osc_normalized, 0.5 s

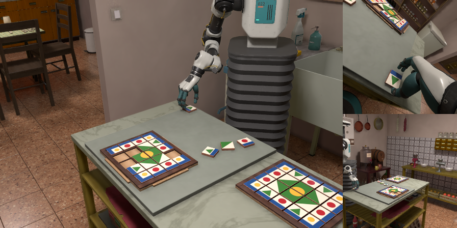R 193 -328 53, 0 0 -100, 77 -64 0, 60, tips 15 9 124, 24 85 125, 6 84 125, -10 40 66, -21 39 59. Base. Camera 1690 -73 751, -87 -20 -45, -21 98 -3

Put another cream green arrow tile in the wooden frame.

[0.010, -0.001, -0.017, 0.000, 0.000, 0.000, -0.26, 0.000, 0.000, 0.000, 0.000, 0.000, 0.000, 0.000, 0.000, 0.000, 0.000, 0.000, 0.000, 0.000, 0.000, 0.000, 0.000, 0.000, 0.000]
